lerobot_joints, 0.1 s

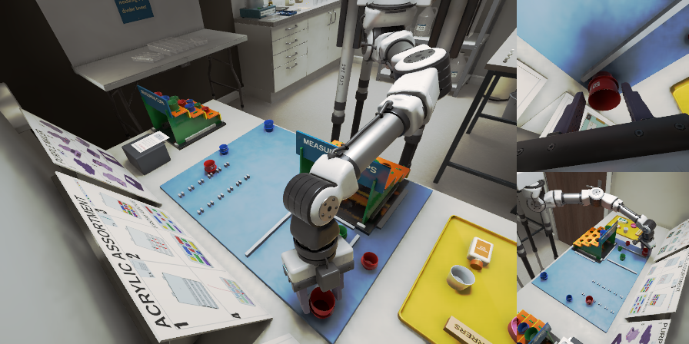R joints -33 97 112 50 -95 -74 -73, 942 168 56, 14 21 -97, -83 56 0, 56. Torso joints 671. Base. Camera 1145 234 554, -56 -51 -66, -61 79 -9
{"j1.pos": -33.4, "j2.pos": 97.0, "j3.pos": 111.5, "j4.pos": 50.1, "j5.pos": -95.0, "j6.pos": -73.7, "j7.pos": -73.2, "grip.pos": 51, "t1.pos": 671.2, "forward.pos": 0.0, "left.pos": 0.0, "turn_left.pos": 0.0}

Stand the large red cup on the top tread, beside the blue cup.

{"j1.pos": -33.4, "j2.pos": 97.0, "j3.pos": 111.5, "j4.pos": 50.1, "j5.pos": -95.0, "j6.pos": -73.7, "j7.pos": -73.2, "grip.pos": 35, "t1.pos": 671.2, "forward.pos": -0.1, "left.pos": 0.0, "turn_left.pos": 0.0}
